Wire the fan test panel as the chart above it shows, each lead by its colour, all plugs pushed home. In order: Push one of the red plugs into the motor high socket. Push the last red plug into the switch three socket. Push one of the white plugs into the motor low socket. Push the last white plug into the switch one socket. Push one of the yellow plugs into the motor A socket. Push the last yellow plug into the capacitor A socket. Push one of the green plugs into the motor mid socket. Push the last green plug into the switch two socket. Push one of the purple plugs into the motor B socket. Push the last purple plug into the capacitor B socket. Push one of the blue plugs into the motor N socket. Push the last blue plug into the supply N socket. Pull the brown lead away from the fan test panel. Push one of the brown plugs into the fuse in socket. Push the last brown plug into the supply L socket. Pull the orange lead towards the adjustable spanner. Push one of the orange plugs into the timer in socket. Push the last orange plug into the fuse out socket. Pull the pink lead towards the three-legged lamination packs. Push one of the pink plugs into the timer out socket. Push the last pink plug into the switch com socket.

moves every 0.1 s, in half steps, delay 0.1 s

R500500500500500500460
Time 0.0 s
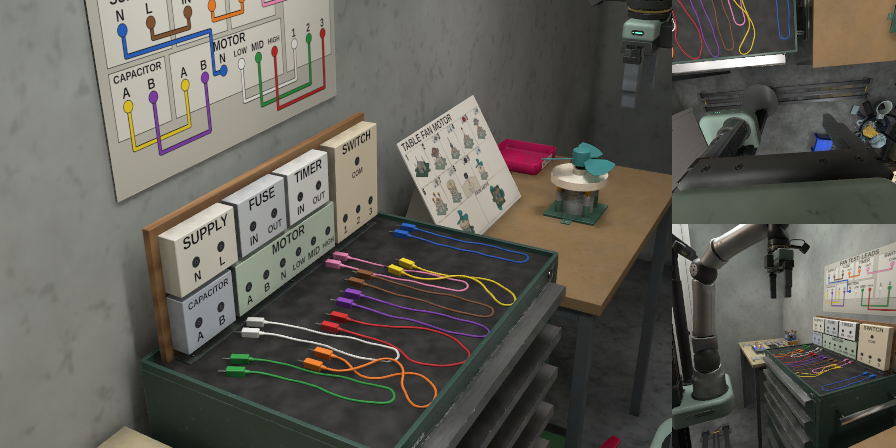C525 R622602579500600500553500585110e634574494

R488504497501500502460
R465510491502500505460
R437518487505500506460
R415526481507500510473
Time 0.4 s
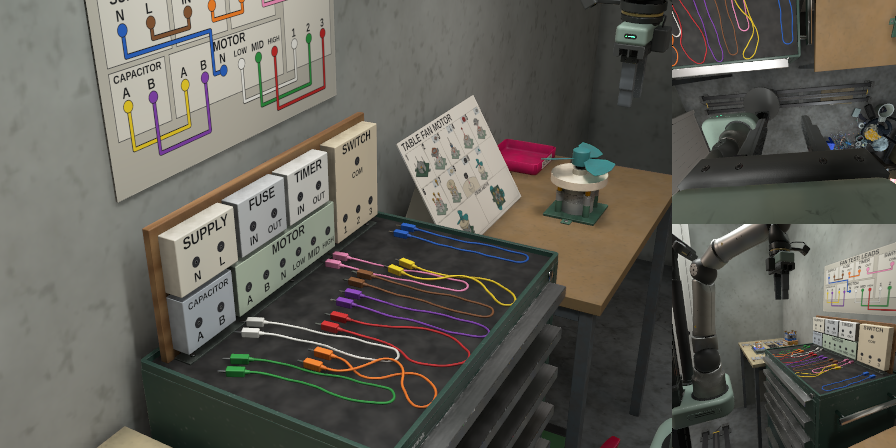C525 R616603577497600501553500584035e633574493

R401530479508500514500
R398530478508500514500
R398530478508500514500
R399530480508500514500
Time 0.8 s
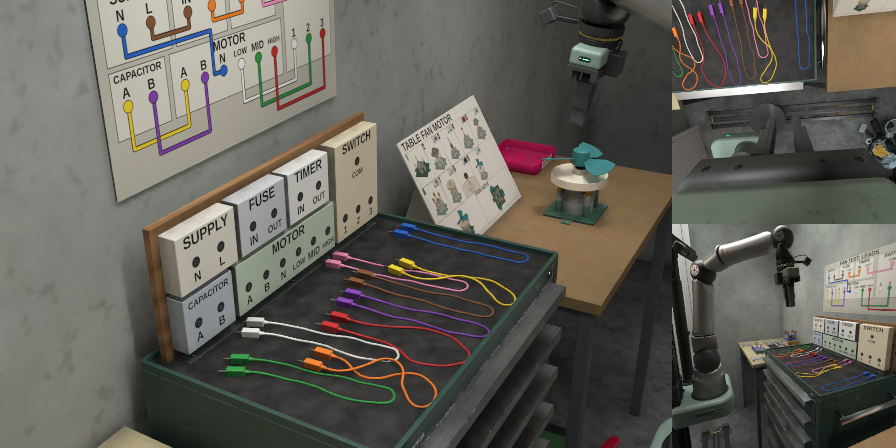C525 R594610573488599508553500585022e629573486

R398528478508500514500
R398530478508500514500
R400530477508500514500
R401528479508500514500
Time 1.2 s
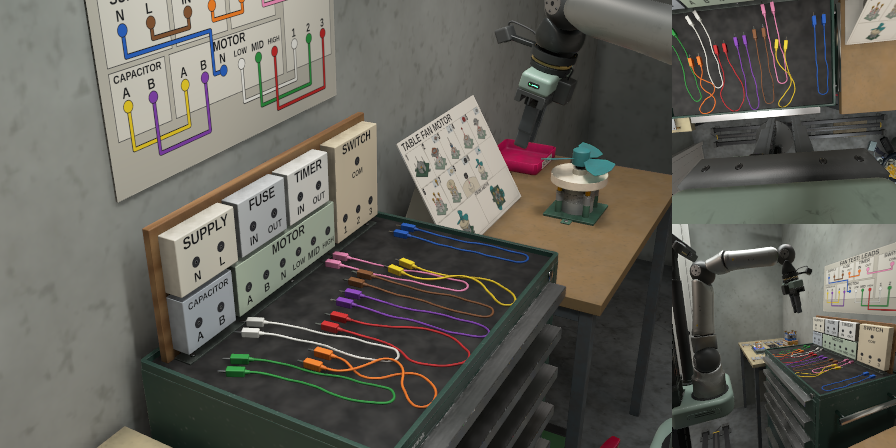C525 R572617568478597514554500584022e627573482

R399528480508500514500
R398530478508500514500
R403528480508500514500
R413524482508500512500
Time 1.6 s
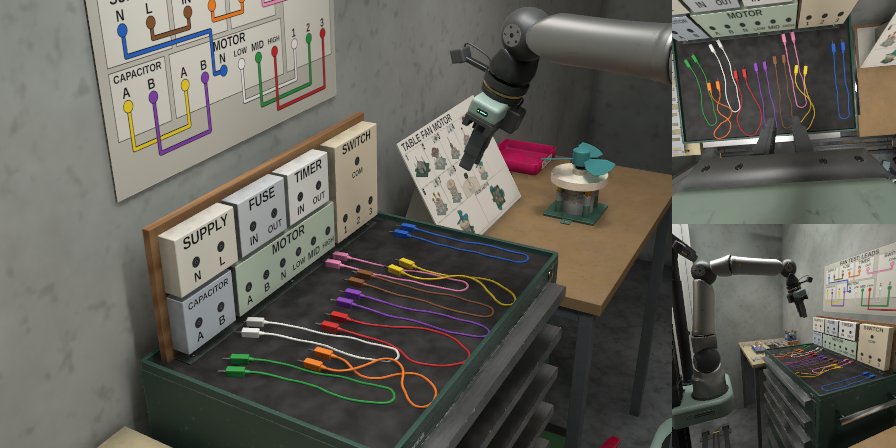C525 R549624563469593520554500584022e627573483

R430520486507498510500
R448514491504498509500
R469508494502500505500
R488504499
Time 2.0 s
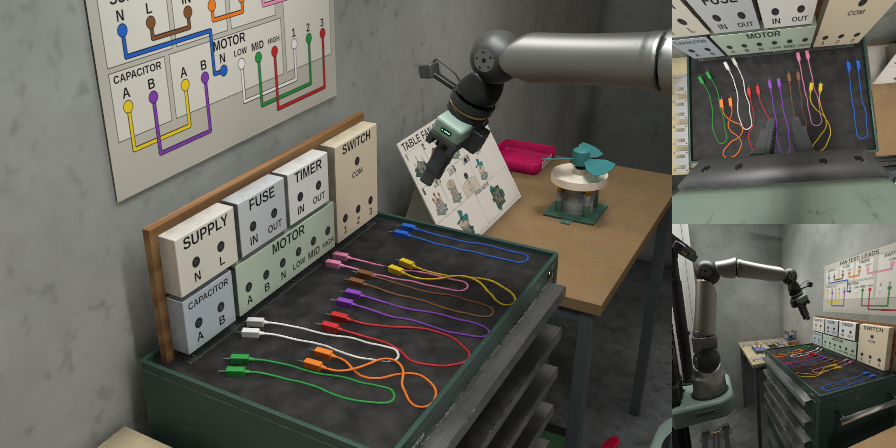C525 R535628560462590523553500585022e627574489

hold
hold
hold
R498502501
R490516498501500502500
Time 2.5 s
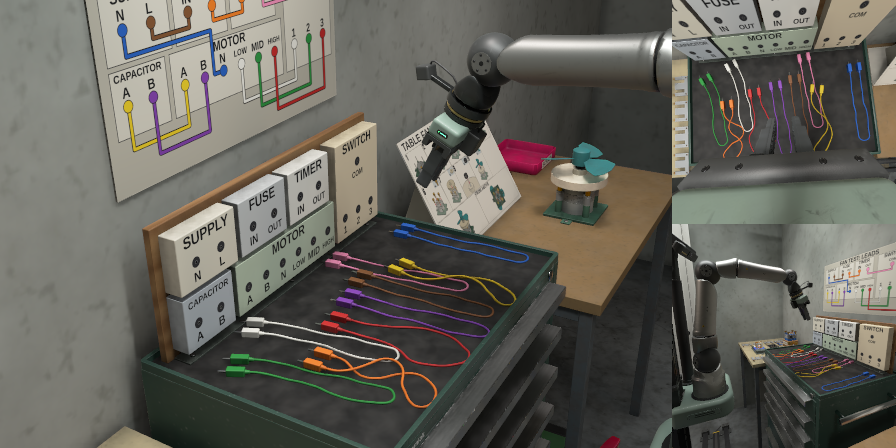C525 R534628560462589524553500585022e626574489

R479536496502498504500
R466558493502496504500
R455574494502496505500e498506549
R451582494505496506500e495510557
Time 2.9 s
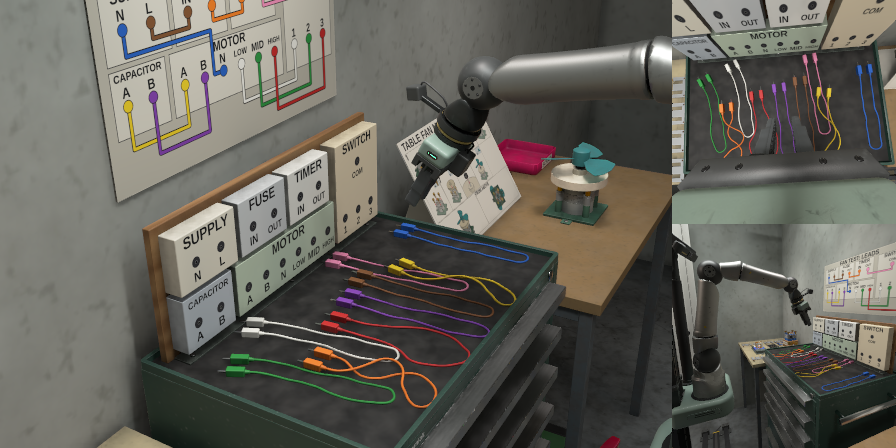C525 R528638559460588524552500586022e626574493

R453582493506496508500e488512556
R451584489504496509500
R452582491503496507500
R455576492503496507500
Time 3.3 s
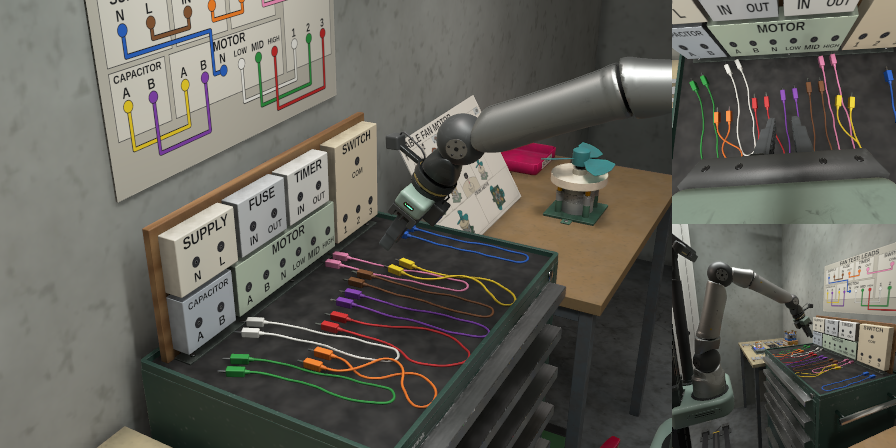C525 R517657558454585526549500587022e623577506

R462566493502496505500
R472550495503498503500
R480534496503500503500
R490518498
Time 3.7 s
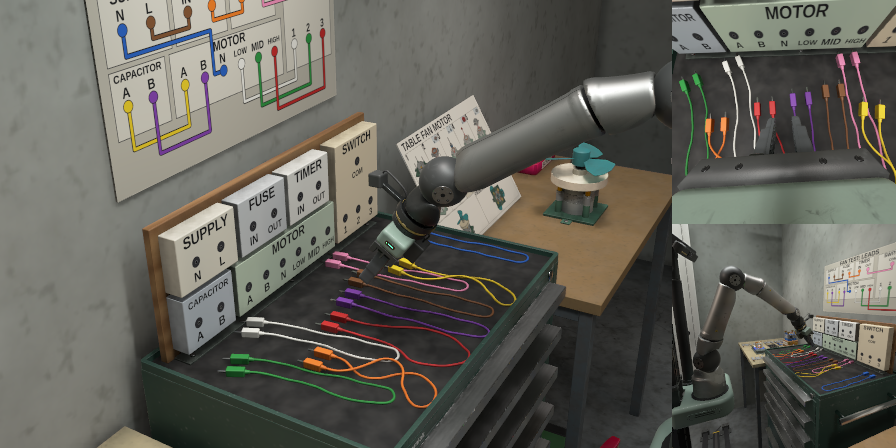C525 R509670556450582527547500588022e615581514

R498506501
hold
R500500500
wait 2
R488514499
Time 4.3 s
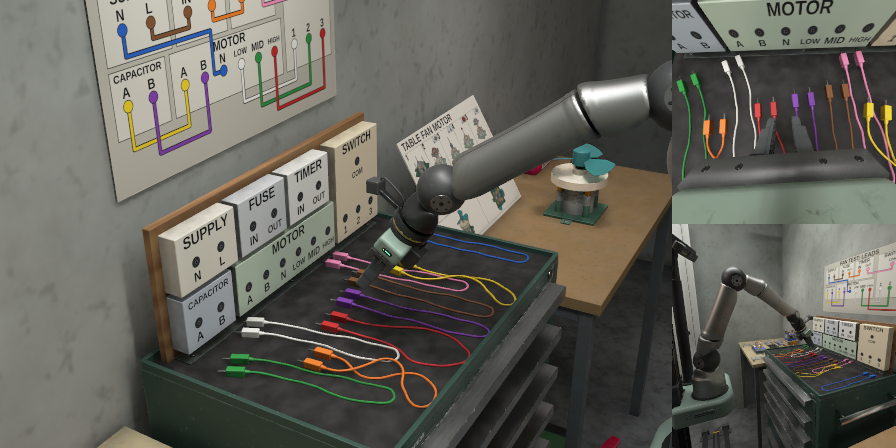C525 R508672556450582527547500588022e613581514

R475530498
R463542497500498500500
R462546498
R466544498
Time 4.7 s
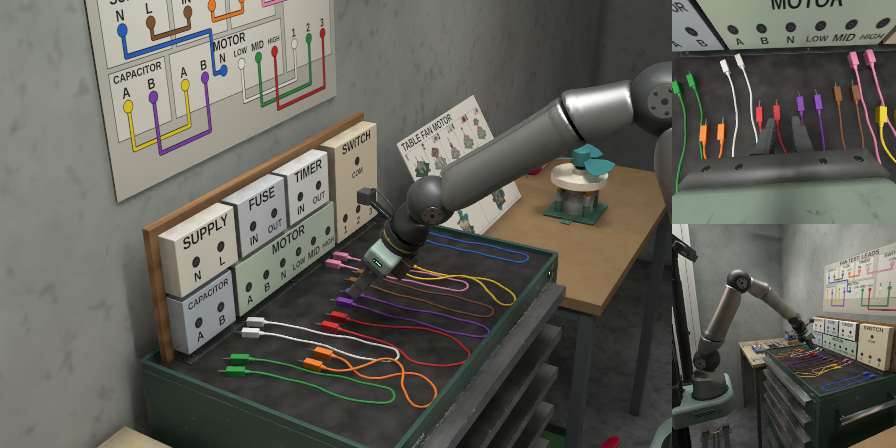C525 R503677556450582527547500588022e608584517

R473538499
R483530501
R491528504
R496516502
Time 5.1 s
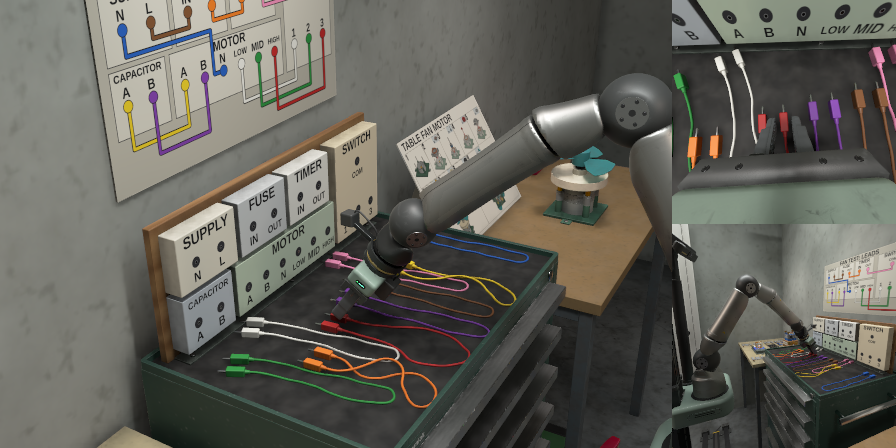C525 R497686556450582527547500588022e599588519

R500506500
hold
hold
R500500500500500500478
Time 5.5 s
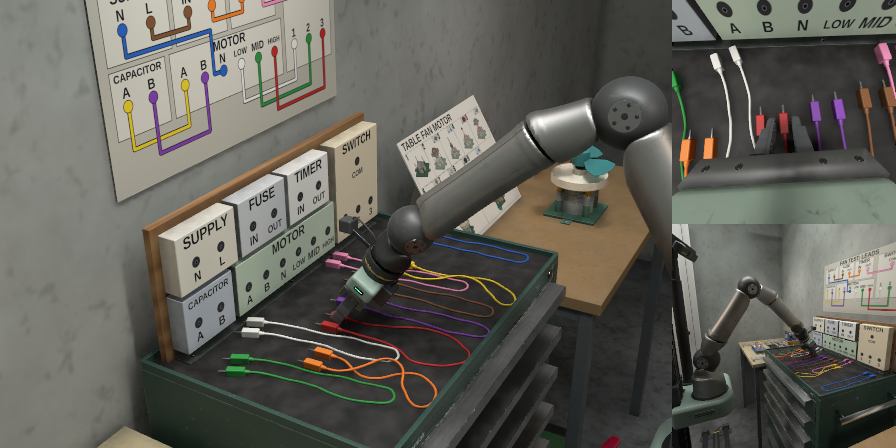C525 R497688556449582527547500588022e598589519

hold
hold
hold
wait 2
R503482501
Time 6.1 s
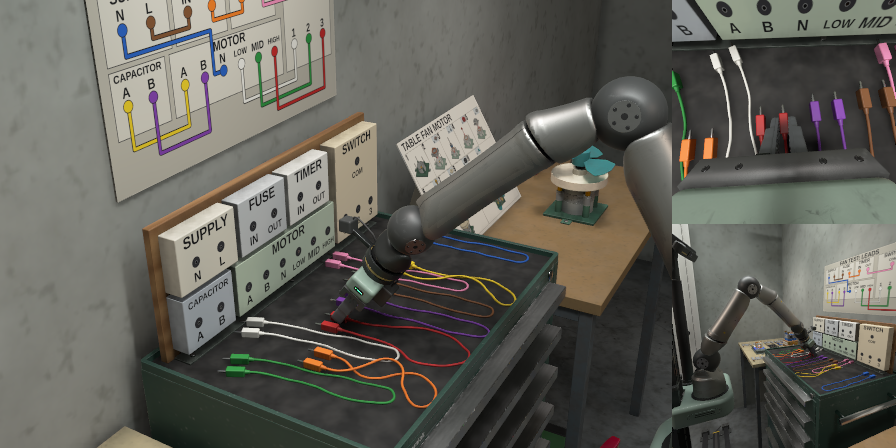C525 R497689556449582527547500588012e598589519

R506462508500502500500
R511450530501504502500
R514450555
R516464579500504500500e531510545
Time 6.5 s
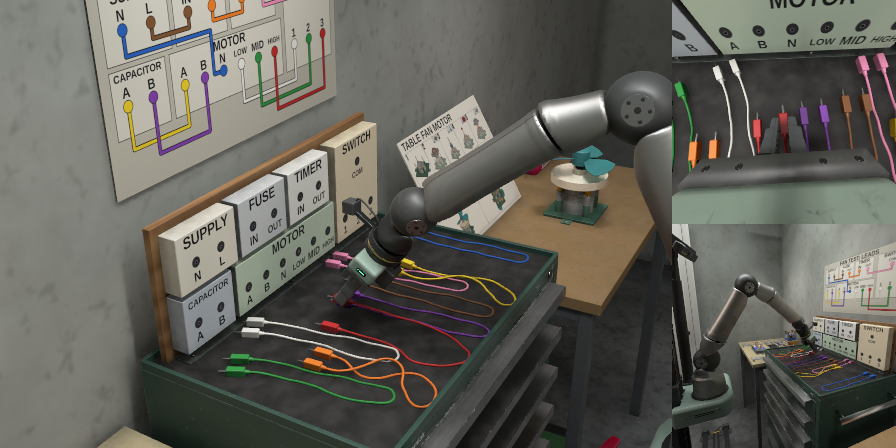C525 R499680561449582528548500588012e602587519

R514482590500504500500e522520554
R512490595501504502500
R513490593
R511492594501502502500
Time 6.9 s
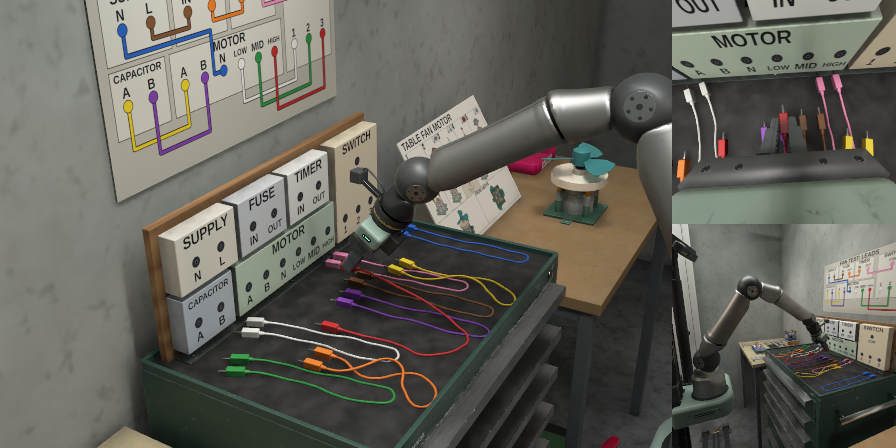C525 R502676580450581530551500586012e607590530

R511494594500504500500
R507494584500504500500
R502494572
R489498549501502502500
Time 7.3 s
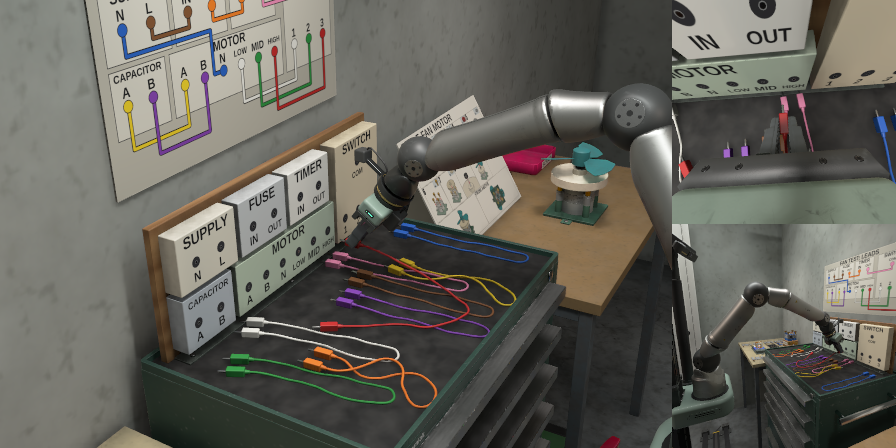C525 R504674600450581530553500585012e609597540

R480500529
R483500512
R493500503
hold
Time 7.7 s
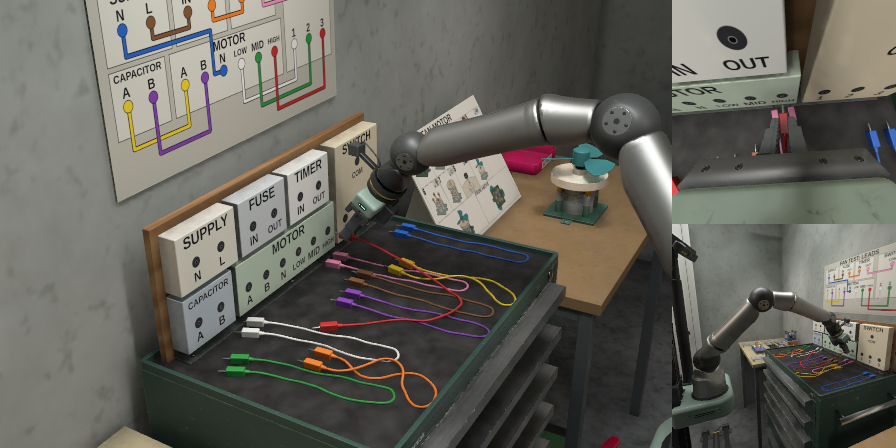C525 R501674606450581531553500585012e606602545

hold
hold
R494498505
R484498509
R483500510
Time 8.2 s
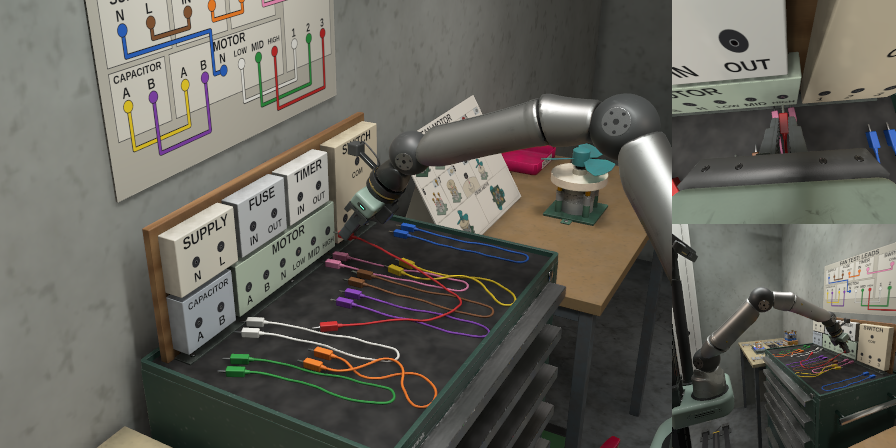C525 R500674606450581531553500585012e606603545

R483500510
R481500511
R475500513503500503500
R475498513
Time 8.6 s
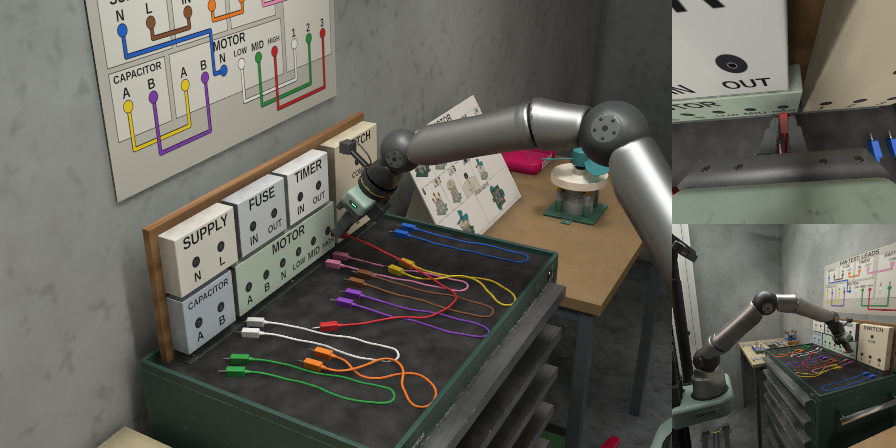C525 R497674609451581531553500585012e602606547

R473500514502500505500
R477500513
hold
hold
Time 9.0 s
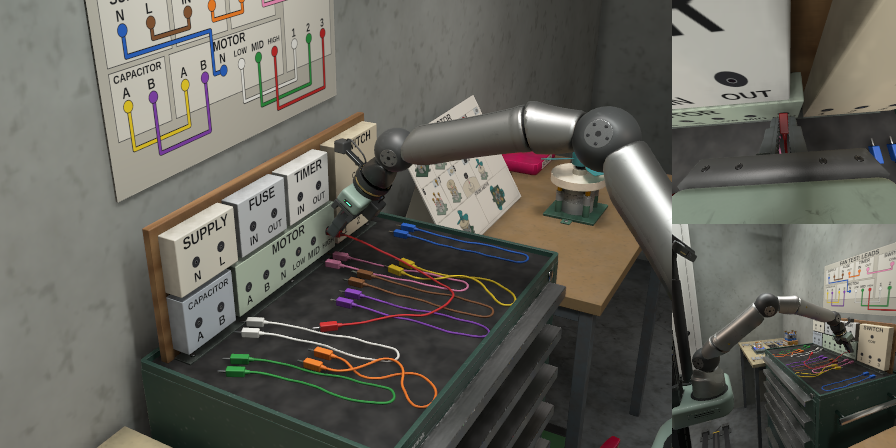C525 R495674610451581531553500585012e600608547

hold
R489500505502500504500
R498500501501500502510
R499500498
hold
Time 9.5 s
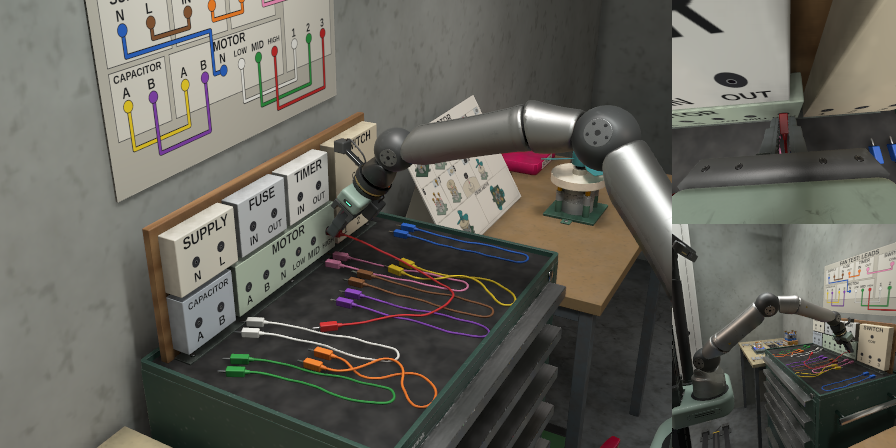C525 R495674610451582531553500585012e600607547

hold
R504498500
R510482493e517490499
R516464482500498500500
